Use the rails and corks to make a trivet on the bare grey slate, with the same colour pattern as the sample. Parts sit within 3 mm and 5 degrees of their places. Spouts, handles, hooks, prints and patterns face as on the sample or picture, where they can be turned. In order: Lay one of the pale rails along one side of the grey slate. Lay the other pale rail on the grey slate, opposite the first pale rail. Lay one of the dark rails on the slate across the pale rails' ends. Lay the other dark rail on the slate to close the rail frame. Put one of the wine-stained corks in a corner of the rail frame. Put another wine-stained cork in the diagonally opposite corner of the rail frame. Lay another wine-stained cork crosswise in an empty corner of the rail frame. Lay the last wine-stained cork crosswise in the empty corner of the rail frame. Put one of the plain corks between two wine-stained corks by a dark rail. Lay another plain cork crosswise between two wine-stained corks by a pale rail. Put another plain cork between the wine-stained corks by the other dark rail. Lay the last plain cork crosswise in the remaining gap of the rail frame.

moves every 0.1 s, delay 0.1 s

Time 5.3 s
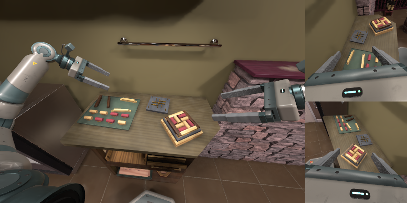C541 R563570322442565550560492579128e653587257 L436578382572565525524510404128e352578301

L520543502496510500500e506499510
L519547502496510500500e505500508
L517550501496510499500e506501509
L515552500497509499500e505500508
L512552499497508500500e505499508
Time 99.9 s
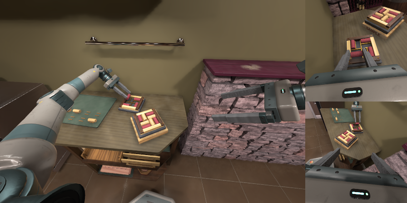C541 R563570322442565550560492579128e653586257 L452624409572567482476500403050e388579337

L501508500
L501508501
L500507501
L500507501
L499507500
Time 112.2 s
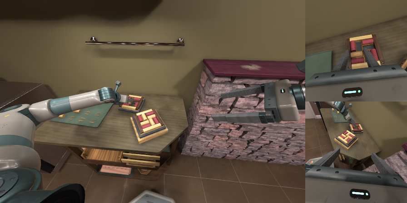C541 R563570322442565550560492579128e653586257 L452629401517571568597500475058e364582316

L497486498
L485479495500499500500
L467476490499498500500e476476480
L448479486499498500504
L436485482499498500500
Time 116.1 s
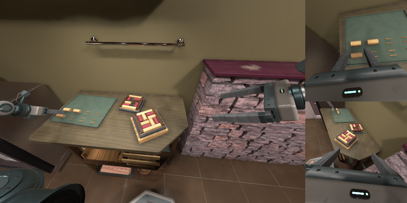C541 R564570322442565550560492579128e653587258 L338631371508577564599500488062e336539253

L500510499
L500507499
hold
hold
hold
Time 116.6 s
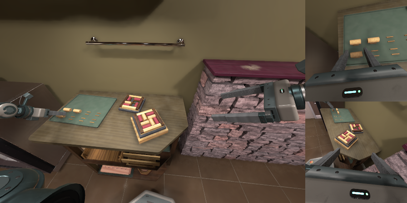C541 R564570322442565550560492579128e653587257 L338634371508577564599500488062e336540254

L501499499500500500481
hold
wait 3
L500498499500500500490
hold
hold
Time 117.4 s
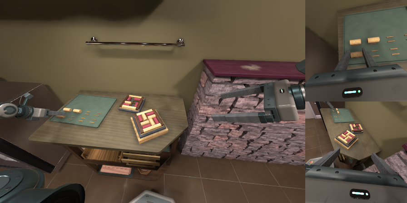C541 R564570322442565550560492579128e653587258 L338634371508577564599500488050e336540255

hold
hold
L501489498
L502479499500501500500
L510464500500506499500
L521455503501512499500
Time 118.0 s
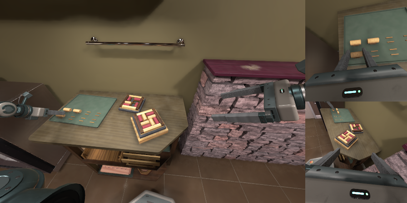C541 R564570322442565550560492579128e653587257 L338632371508577564599500487050e336539253

L539459507501518498500
L554471510502522498500e498515503
L565485513502525498500
L570493514502526498500
L571497513501526497500
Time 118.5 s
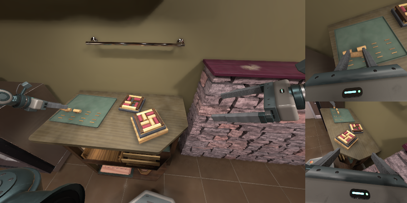C541 R564570322442565550560492579128e653587258 L353619374524576561594499465050e336542252

L571497512501526497500
L571497512502526497500
L571498512502526498500
L571498511502526498500
L570498511501526498500
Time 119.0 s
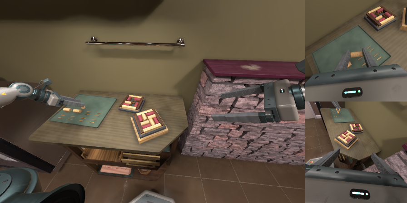C541 R564570322442565550560492579128e653587258 L381618380546574549575497434050e337549265

L570498511501526498500
L570498511502526498500
L570498510502526497500
L569498510502526497500
L568499510501526498500
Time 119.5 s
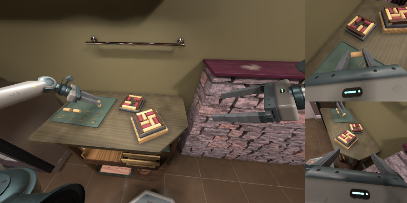C541 R563570322442565550560492579128e653587257 L409618385563571531547497412050e341558283

L568498510502525498500e531520560
L568499510502525498500e535517560
L568498510502525498500e540515561
L567498509502525498500e545517561
L566499509502525498500
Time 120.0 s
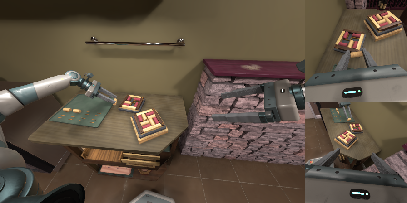C541 R563570322442565550560492579128e653586257 L436618389572569507512498401050e353565306

L562503508502524498500
L555507508501521499500
L542511505501516499500
L527512503501510500500
L514510501501505500500
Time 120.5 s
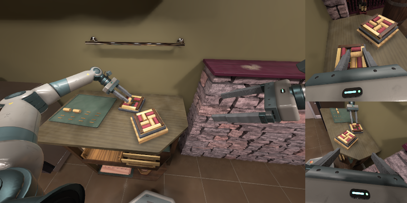C541 R563570322442565550560492579128e653586257 L459620392573567485481499402050e372572326

hold
hold
hold
hold
hold
hold
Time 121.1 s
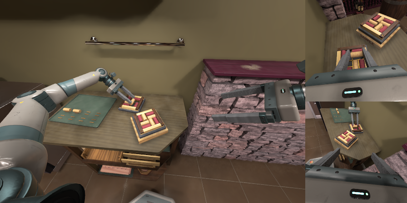C541 R563570322442565550560492579128e653586257 L463623393572567483476500403050e375574329

hold
L499499498
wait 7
L500500500
L500502500
L500505500500499500500
L500507499
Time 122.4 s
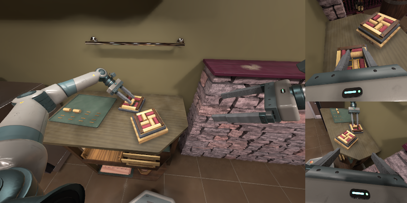C541 R563570322442565550560492579128e653586257 L463623393572567483476500403050e375574329

L500508498
L500507496
L500508496
L499508497
L499508498
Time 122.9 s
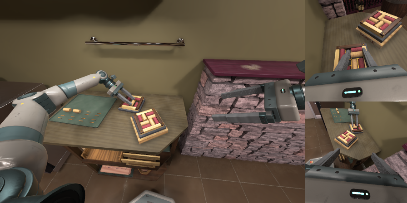C541 R563570322442565550560492579128e653586257 L463627392572567483477500403050e375575328

L500506499
hold
hold
L500500499
hold
hold
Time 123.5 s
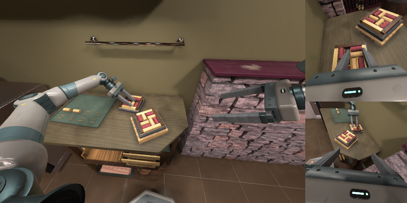C541 R563570322442565550560492579128e653586257 L462629392572567483477500403050e375576328

L500499499500500500510
L500499499500500500508
hold
hold
L499494499500499500500
L497486499500496500500
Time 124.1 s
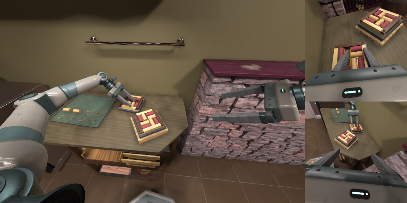C541 R563570322442565550560492579128e653586257 L462629392572567483477500403058e375576328

L488479499500491500500
L475476498500485500500
L461479496500479500504
L451486495500476500500e455481456
L446492494500475500500
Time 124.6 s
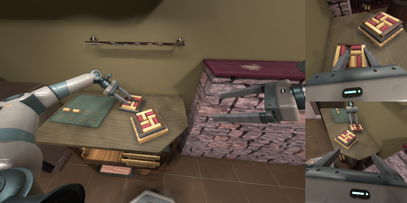C541 R563570322442565550560492579128e653586257 L456623392574567493491500400062e367572321

L444496494500474500500
L443498494500474500500
L442499494500474500500
L442499494499475500500
L442498494499475500500
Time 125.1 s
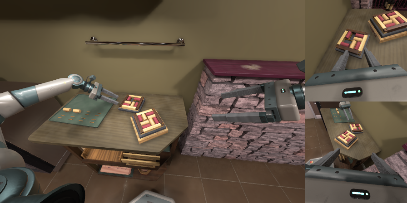C541 R563570322442565550560492579128e653586257 L434621391571568520527500404062e350565301

L442499493499474501500
L441499493500474501500
L441498493500474501500
L441498492500474501500
L441498492500474500500
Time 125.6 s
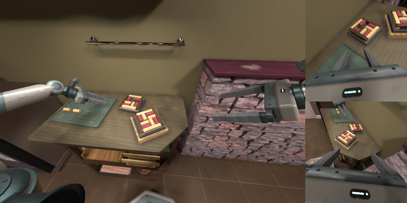C541 R563570322442565550560492579128e653586257 L410621389559568543559499420062e341557282

L440499492500474500500
L440498492500474501500
L440498492500475501500
L440499491500475501500e496485473
L439502491500474501500
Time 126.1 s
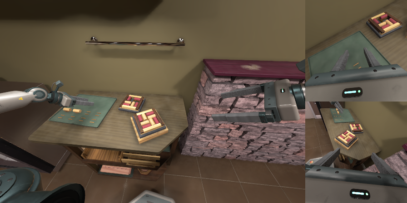C541 R564570322442565550560492579128e653586258 L386621386540569561584499446062e337549267

L442506491500475500500
L448513492500476500500
L459518493500481500500
L474520495500486501500
L486516497500491501500
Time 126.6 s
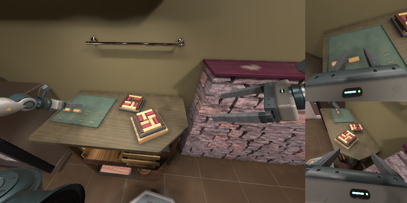C541 R564570322442565550560492579128e653587258 L364625383517569570597500476062e336545260

L494510498
L498504499500498500500
hold
hold
hold
